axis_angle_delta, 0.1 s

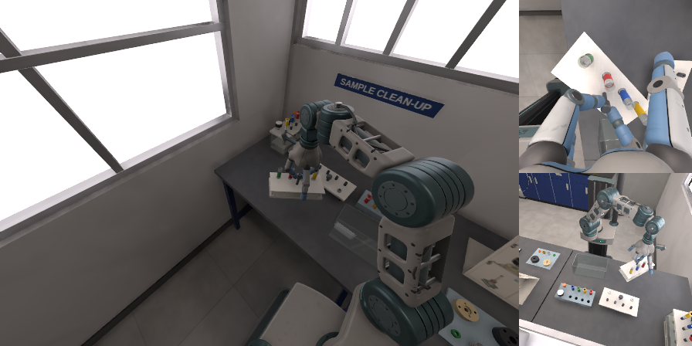R 425 389 217, 0 0 -100, 67 -75 0, 10, tips 0 -14 155, 108 0 151, 0 15 157, -98 0 155. Base. Camera -2 216 734, 49 44 -76, 67 -74 0

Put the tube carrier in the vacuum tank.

position: 0.3 -1.8 0.8; rotation: 0.00 0.00 1.00 8.0; gripper: 0.1; thumb: 0.0 3.5 -2.7; index: 0.0 0.0 0.0; middle: 0.0 -5.1 -5.3; ring: 0.0 0.0 0.0
base: 0.0 0.0 0.0
